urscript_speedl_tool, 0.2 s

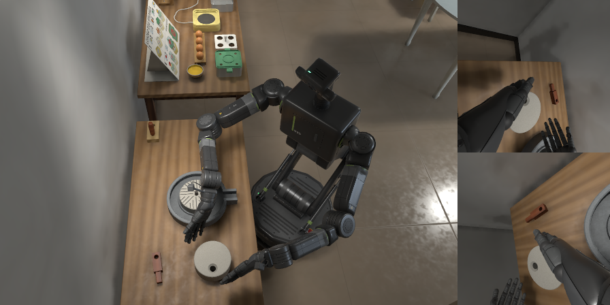R -56 1380 586, 32 20 -92, -67 74 -7, 29, tips 56 104 74, 27 144 97, 4 153 102, -18 145 98, -40 123 85. L 20 1370 505, -80 20 56, 25 -75 62, 29, tips 55 -104 74, 27 -143 97, 4 -153 102, -18 -145 97, -40 -123 85. Base. Camera 1549, 2 81 58, 100 -2 0

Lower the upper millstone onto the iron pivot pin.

speedl(in_tool([0.000, 0.000, 0.000, 0.00, 0.00, 0.00]), a=5) # right
rq_move(178) # right
set_thumb([0.000, 0.000, 0.000]) # right
set_index([0.000, 0.000, 0.000]) # right
set_middle([0.000, 0.000, 0.000]) # right
set_ring([0.000, 0.000, 0.000]) # right
set_little([0.000, 0.000, 0.000]) # right
speedl(in_tool([0.005, -0.038, 0.061, -0.03, 0.00, -0.01]), a=5) # left
rq_move(178) # left
set_thumb([0.000, 0.000, 0.000]) # left
set_index([0.000, 0.000, 0.000]) # left
set_middle([0.000, 0.000, 0.000]) # left
set_ring([0.000, 0.000, 0.000]) # left
set_little([0.000, 0.000, 0.000]) # left
set_base([0.000, 0.000, 0.00])
